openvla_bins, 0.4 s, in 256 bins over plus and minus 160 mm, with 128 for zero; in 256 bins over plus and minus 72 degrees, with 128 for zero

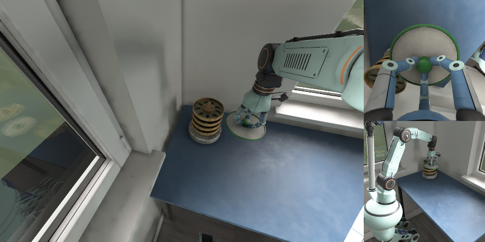R 254 3 566, 1 67 74, -43 68 -60, 26, tips 0 -21 145, 18 11 145, -18 10 145. Base. Camera 1437, 0 -66 -75

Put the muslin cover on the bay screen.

77 79 155 128 114 112 20 128 128 128 128 128 128 128 128 128 128 128 128
